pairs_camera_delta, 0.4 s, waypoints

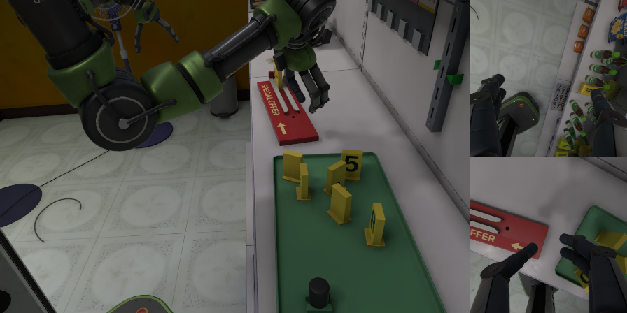R 158 -122 770, 35 71 61, 48 43 -77, 33, tips 0 -25 145, 12 25 147, -12 25 146. L -292 -423 1332, 18 73 65, 97 -23 -1, 126, tips 0 75 145, 12 -74 147, -12 -74 147. Base. Camera 1438, -10 -82 -57

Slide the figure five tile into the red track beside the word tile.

R: position x=+16 y=+56 z=-86 rotation rx=-4.2 ry=+11.3 rz=+13.9 grip=-1 thumb thumb_x=+0 thumb_y=+0 thumb_z=+0 index index_x=+0 index_y=+0 index_z=-1 middle middle_x=+0 middle_y=+0 middle_z=+0 | L: position x=+0 y=+0 z=+0 | base forward=+0 left=+0 turn_left=+0.0
